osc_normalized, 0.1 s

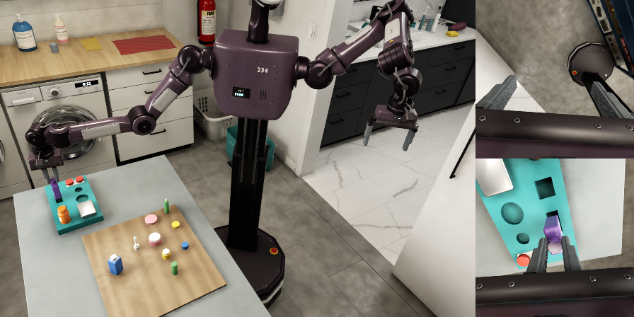R 356 -715 124, 0 0 -100, 51 -86 0, 20. L 309 449 452, 0 0 -100, 0 -100 0, 110. Base. Camera 1331 112 1085, -79 -10 -60, -16 99 5

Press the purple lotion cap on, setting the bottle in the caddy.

[0.007, 0.005, -0.017, 0.000, 0.000, 0.000, 1.00, 0.000, 0.000, 0.000, 0.000, 0.000, 0.000, -1.00, 0.000, 0.000, 0.000]
